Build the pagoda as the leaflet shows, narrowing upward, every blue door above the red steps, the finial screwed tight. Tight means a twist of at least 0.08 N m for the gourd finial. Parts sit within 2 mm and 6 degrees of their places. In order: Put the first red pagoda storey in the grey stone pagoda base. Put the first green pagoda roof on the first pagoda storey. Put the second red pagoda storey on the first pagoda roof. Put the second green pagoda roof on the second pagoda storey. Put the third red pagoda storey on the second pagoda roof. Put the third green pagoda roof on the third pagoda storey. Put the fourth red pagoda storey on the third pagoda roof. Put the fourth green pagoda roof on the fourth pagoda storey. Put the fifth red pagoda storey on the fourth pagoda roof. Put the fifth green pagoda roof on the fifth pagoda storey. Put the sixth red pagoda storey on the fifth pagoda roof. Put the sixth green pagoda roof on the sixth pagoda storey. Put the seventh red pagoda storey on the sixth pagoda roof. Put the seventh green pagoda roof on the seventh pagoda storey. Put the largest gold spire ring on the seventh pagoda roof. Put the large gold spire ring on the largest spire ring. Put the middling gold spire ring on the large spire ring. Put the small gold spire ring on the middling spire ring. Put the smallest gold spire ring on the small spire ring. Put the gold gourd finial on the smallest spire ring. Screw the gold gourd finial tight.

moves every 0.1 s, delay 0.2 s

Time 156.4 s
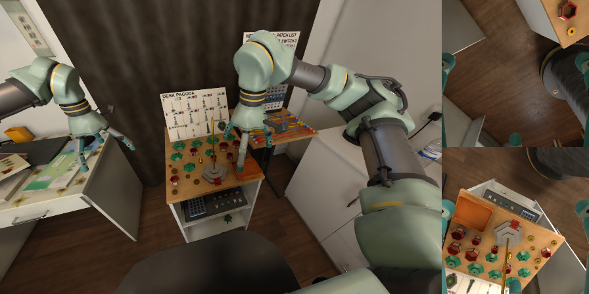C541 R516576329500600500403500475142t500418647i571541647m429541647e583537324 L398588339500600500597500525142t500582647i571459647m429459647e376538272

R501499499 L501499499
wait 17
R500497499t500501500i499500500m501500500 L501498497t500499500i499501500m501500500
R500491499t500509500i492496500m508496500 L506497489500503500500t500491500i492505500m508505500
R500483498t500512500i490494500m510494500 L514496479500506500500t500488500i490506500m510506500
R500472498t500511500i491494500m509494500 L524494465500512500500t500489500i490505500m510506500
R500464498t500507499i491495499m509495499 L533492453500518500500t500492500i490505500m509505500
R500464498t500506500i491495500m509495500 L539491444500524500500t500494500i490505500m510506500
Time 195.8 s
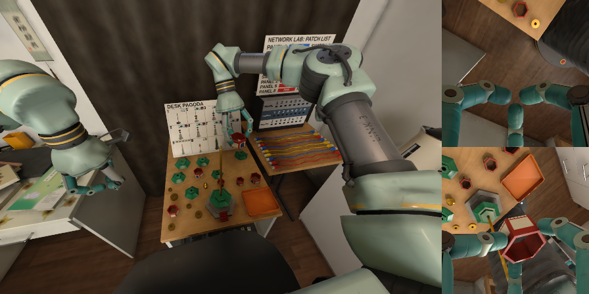C541 R509577348522591464546458422047t500482634i533518647m467518647e553521325 L426582300500600500596500473011t500514632i512493632m488493632e369534261

R474466457499518500500
R479488465499512500500
R486504476499507500500
R494510488e499517508
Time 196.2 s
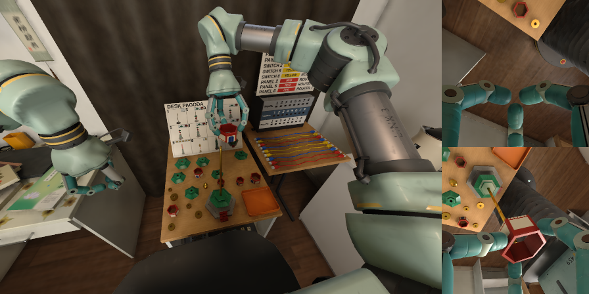C541 R499559333510591460521458412047t500482634i533518647m467518647e555516323 L426582300500600500596500473011t500514632i512493632m488493632e369534261

R498507495
hold
R501499498
hold
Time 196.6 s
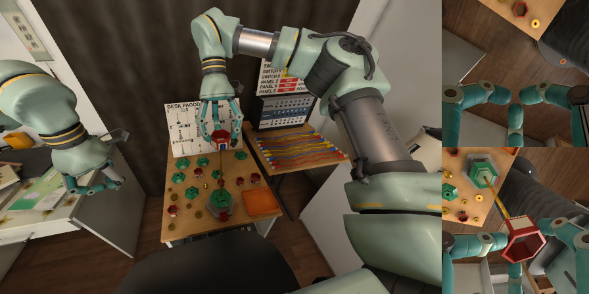C541 R497562328509591459518458411047t500482634i533518647m467518647e555520325 L426582300500600500596500473011t500514632i512493632m488493632e369534261

hold
hold
hold
R502500499
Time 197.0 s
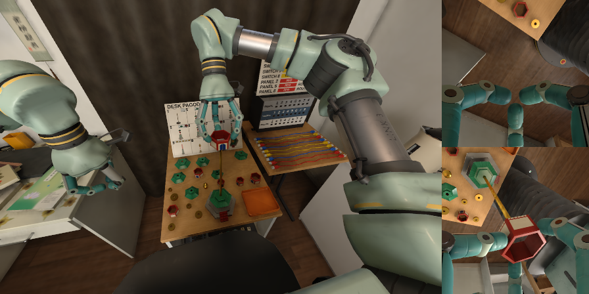C541 R497562328509591459518458411047t500482634i533518647m467518647e555520325 L426582300500600500596500473011t500514632i512493632m488493632e369534261

hold
hold
R501499499
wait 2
R500507498
R500518498501500501500
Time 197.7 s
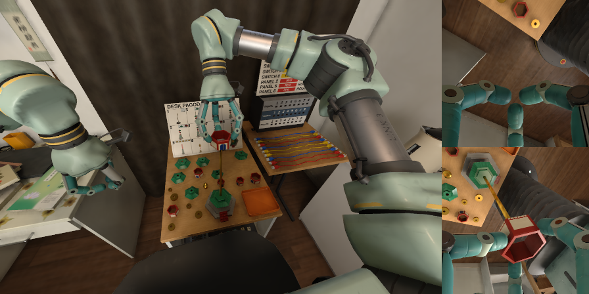C541 R497562328509591459518458411047t500482634i533518647m467518647e556520325 L426582300500600500596500473011t500514632i512493632m488493632e369534261

R501534498
R502546499501500502500
R502557499
R501564499
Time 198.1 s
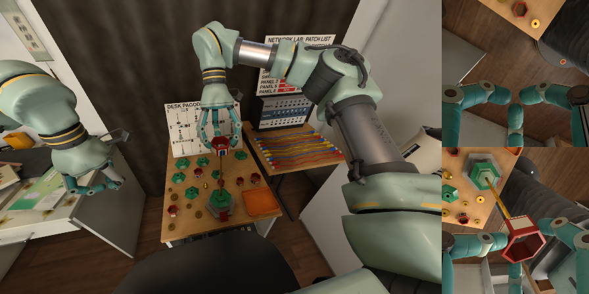C541 R497571328508591459518459411047t500482634i533518647m467518647e557527327 L426582300500600500596500473011t500514632i512493632m488493632e369534261

R501568498
R501568499
R501568499
R501568499
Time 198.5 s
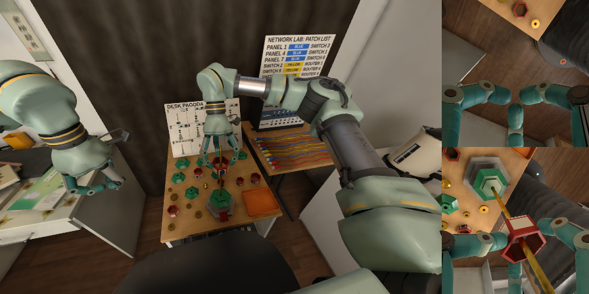C541 R497594328507591459519459411047t500482634i533518647m467518647e560543330 L426582300500600500596500473011t500514632i512493632m488493632e369534261

R501568498
R501565498
R501554499
R500540499
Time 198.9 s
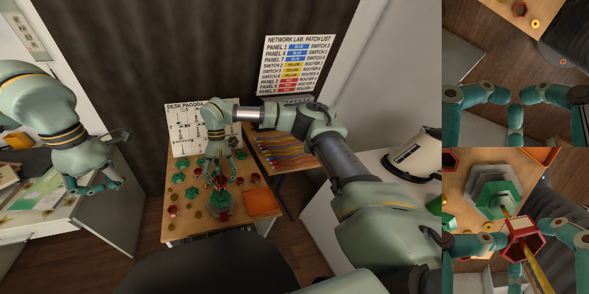C541 R497615328508591459519458411047t500482634i533518647m467518647e560554331 L426582300500600500596500473011t500514632i512493632m488493632e369534261

R500525499
R500515499
R501509499
R501507499
